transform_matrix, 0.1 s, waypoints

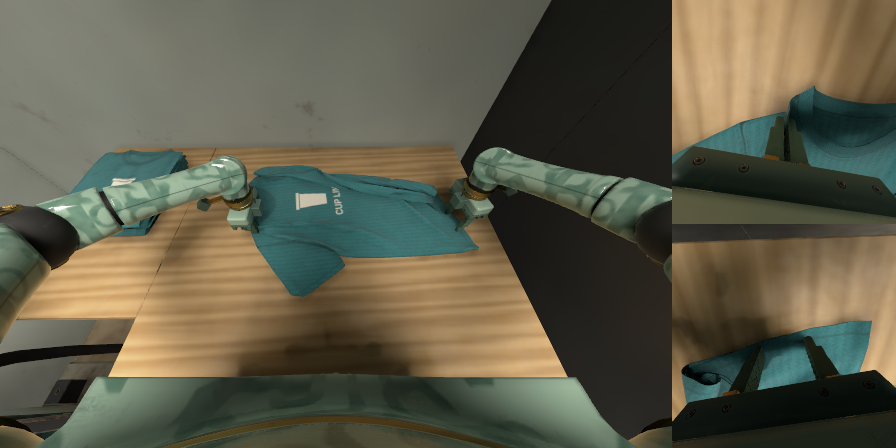R 549 -360 15, 1 0 -100, -98 -21 -1, 55. L 513 238 18, 0 1 -100, 100 1 0, 4. Base. Head 0 55. Camera 145 0 564, 57 0 -82, 0 -100 0
right matrix: 0.211 -0.977 0.008 0.549 -0.978 -0.211 -0.001 -0.360 0.003 -0.008 -1.000 0.015; gripper: 0.055
left matrix: -0.009 1.000 0.003 0.513 1.000 0.009 0.005 0.238 0.005 0.003 -1.000 0.018; gripper: 0.004
base: 0.000 0.000 0.000
head: 0.001 0.958

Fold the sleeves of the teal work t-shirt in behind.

right matrix: 0.211 -0.978 0.009 0.548 -0.978 -0.211 -0.001 -0.360 0.003 -0.008 -1.000 0.014; gripper: 0.045
left matrix: -0.013 1.000 0.002 0.513 1.000 0.013 0.007 0.238 0.007 0.002 -1.000 0.018; gripper: 0.001
head: 0.011 0.946
